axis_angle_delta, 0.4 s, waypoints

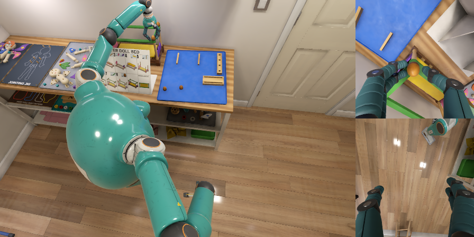R 112 -456 64, 1 1 -100, 64 77 1, 126, tips 0 -75 146, 12 74 147, -12 74 147. L 569 467 249, 1 0 -100, -98 20 -1, 30, tips 0 24 145, 12 -23 147, -12 -23 146. Base. Camera -9 -498 1024, 30 41 -86, 74 -67 -5

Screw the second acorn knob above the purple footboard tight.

right position: 0.0 0.0 0.0; rotation: -0.29 0.02 0.96 0.9; index: 0.0 0.0 0.0; middle: 0.0 0.0 0.0
left position: 0.0 0.0 0.0; rotation: 0.00 0.00 -1.00 5.7; gripper: 2.1; thumb: 0.0 -0.3 0.0; index: 0.0 0.3 0.0; middle: 0.0 0.3 0.0
base: 0.0 0.0 0.0
